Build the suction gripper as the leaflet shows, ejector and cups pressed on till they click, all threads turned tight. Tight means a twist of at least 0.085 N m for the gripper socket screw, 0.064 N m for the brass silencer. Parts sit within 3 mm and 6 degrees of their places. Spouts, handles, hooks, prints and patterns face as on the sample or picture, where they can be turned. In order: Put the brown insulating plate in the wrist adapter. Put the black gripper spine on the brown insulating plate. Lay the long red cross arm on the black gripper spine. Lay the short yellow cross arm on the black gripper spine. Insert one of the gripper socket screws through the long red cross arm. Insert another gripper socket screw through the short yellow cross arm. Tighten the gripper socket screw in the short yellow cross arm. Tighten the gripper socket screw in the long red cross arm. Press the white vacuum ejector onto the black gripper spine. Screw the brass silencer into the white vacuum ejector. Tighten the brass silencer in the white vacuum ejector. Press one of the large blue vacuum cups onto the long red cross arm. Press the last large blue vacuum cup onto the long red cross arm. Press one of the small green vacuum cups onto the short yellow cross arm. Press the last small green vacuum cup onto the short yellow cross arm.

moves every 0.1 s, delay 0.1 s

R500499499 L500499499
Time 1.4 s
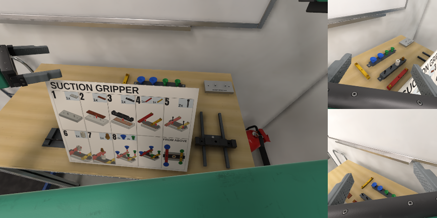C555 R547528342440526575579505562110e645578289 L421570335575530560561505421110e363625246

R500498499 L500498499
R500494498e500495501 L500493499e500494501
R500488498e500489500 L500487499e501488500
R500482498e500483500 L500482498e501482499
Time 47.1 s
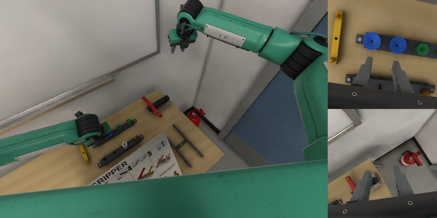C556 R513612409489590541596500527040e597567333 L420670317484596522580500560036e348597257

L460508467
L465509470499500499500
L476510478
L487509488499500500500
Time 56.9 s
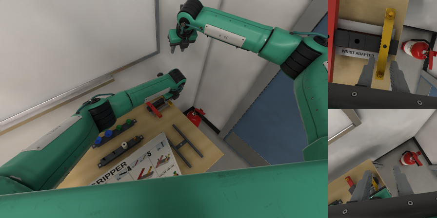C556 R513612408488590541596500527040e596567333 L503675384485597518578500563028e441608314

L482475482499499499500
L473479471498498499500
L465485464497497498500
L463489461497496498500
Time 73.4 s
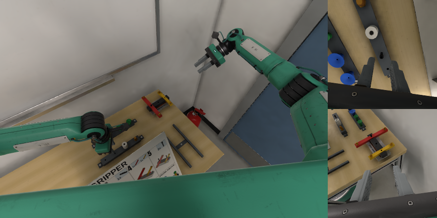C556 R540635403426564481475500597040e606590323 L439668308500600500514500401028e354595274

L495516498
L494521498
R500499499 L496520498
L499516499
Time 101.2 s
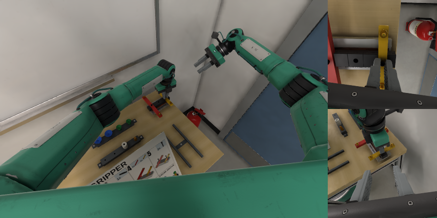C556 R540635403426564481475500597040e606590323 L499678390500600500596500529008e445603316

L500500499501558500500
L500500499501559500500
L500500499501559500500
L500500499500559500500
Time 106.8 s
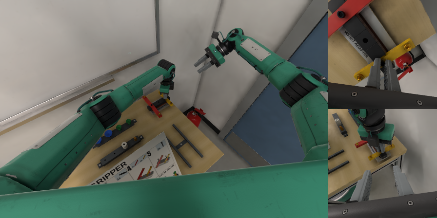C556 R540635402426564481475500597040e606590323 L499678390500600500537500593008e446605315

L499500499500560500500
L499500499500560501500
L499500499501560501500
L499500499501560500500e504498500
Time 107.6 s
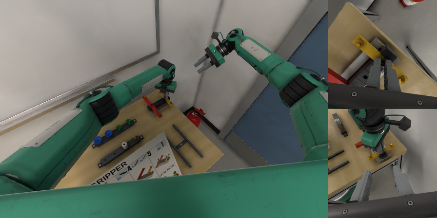C556 R540635403426564481475500597040e606590323 L499678390500600500585500447008e445602317

L500500499501560500500
L500500499501559500500
L500501498500560500500
L500501498500560500500
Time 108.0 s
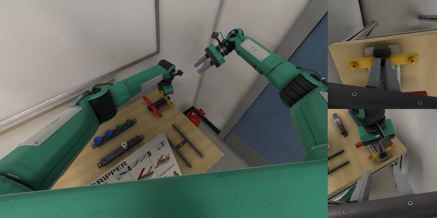C556 R540635403426564481475500597040e606590323 L499678390500600500513500401008e445600318

L500502498500560500500
L500502498500559500500
L500502498500553500500
L500502498500546500500
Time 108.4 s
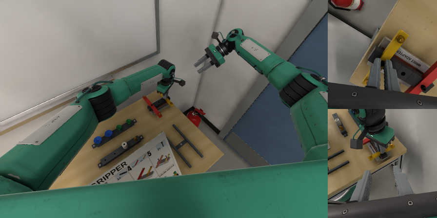C556 R540635403426564481475500597040e606590323 L499678390500600500429500429008e444598319

L500502498500539500500
L499502498500534500500
L499502498500530500500e506504498
L499502498500527500500
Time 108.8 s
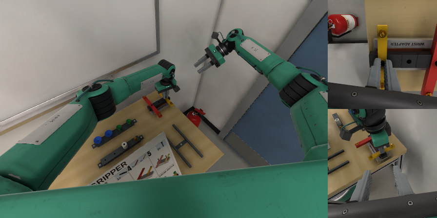C556 R540635403426564481475500597040e606590323 L499678390500600500406500465008e444598319

L499502498500524500500
L499502498500520500500
L499502498500514500500
L499502498500508500500
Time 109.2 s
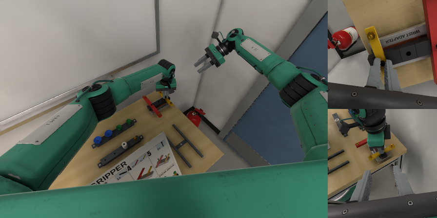C556 R540635403426564481475500597040e606590323 L500678390500600500400500493009e444597319

L499502498500504500500
hold
hold
L499499498500500500510
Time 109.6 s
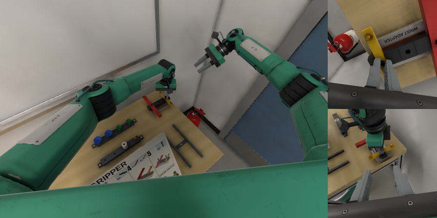C556 R540635403426564481475500597040e606590323 L500678390500600500400500496009e444597319

L499497498
L499496499
hold
hold
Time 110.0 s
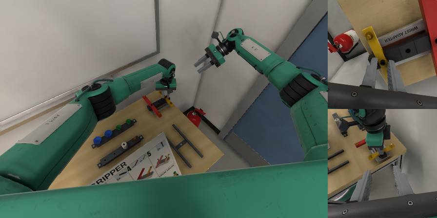C556 R540635402426564481475500597040e606590323 L500677390500600500400500497019e444597319

hold
L499499498
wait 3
L499493497500499500500
L498487497500495500505
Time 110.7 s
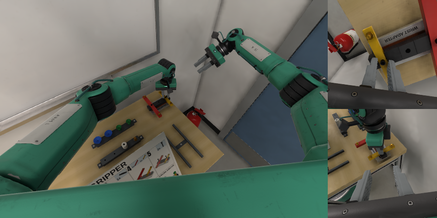C556 R540635402426564481475500597040e606590323 L500677390500600500400500496019e444597319

L495486496500478500500
L493490494500461499500
L492493493500451499500
L492495493500448500500
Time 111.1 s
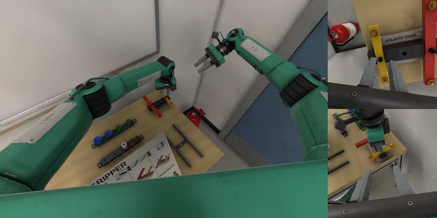C556 R540635402426564481475500597040e606590323 L498673389500600500409500458024e437596319

L492497493500447500500
L492498493500447500500
L491498493500447500500e492510495
L492498493500447499500
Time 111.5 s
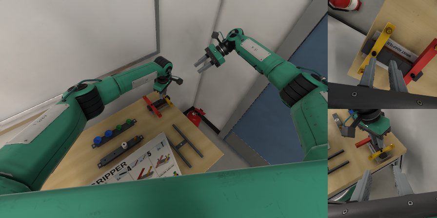C556 R540635402426564481475500597040e606590323 L495671387500600500464500407024e432599318

L491499493500447499500
L491499493500446500500
L492499493500446500500
L492499493500447500500
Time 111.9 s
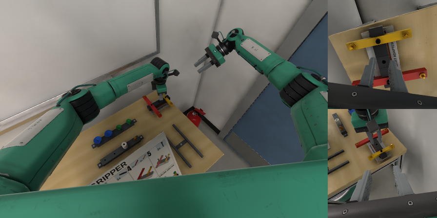C556 R540635402426564481475500597040e606590323 L492671384500600500541500409024e428603316

L491500493500447499500e496513493
L492500493500447499500
L491500492500447500500
L492500493500447500500
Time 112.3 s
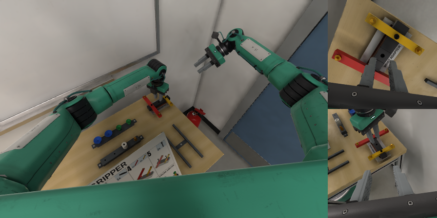C556 R540635402426564481475500597040e606590323 L488672382501600500593500464024e424608313

L492500493500447500500
L492500494500447500500
L491501493500447500500e501515491
L491501493500447499500
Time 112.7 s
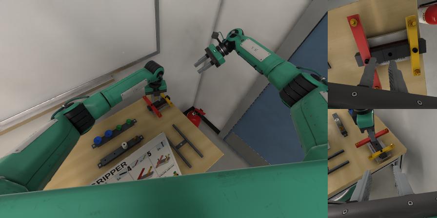C556 R540635402426564481475500597040e606590323 L485672379500600500592500540024e422614309

L492501493500447499500
L492501494500447500500
L492502493499447500500
L493503493499449499500
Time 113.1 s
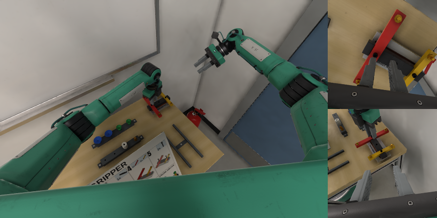C556 R540635402426564481475500597040e606590323 L481673377500600500528500596024e422620305

L493504494500459500500
L494505496500473500500
L496504497500486500500
hold
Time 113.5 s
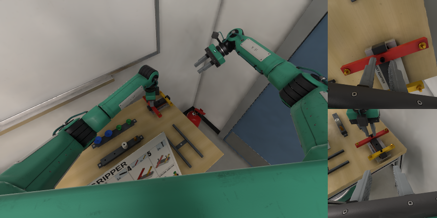C556 R540635402426564481475500597040e606590323 L479675375500600500485500599024e422624301

hold
hold
hold
L499503499500497500494e506503499
L499507499500495500500
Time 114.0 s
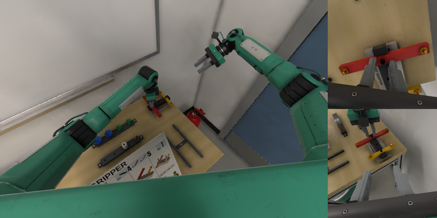C556 R540635402426564481475500597040e606590323 L479676375500600500483500599024e423625301

L499506499500496500500
L499501500500499500482
hold
hold
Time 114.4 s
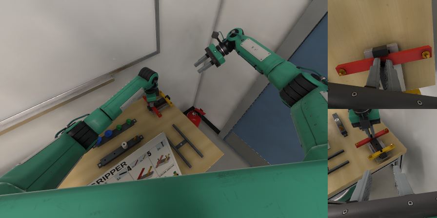C556 R540635402426564481475500597040e606590323 L479678375500600500479500598009e423625301

hold
L500499499501504500500
L500499499501523500500
L499499499500545500500
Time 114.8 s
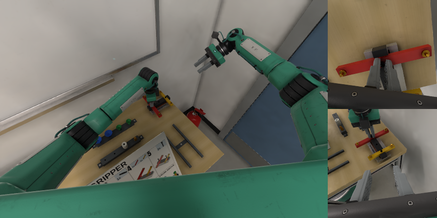C556 R540635403426564481475500597040e606590323 L479678375500600500492500600009e423625301

L499499499500556500500
L499500499500557500500
L499500499500557500500
L499500499501558500500
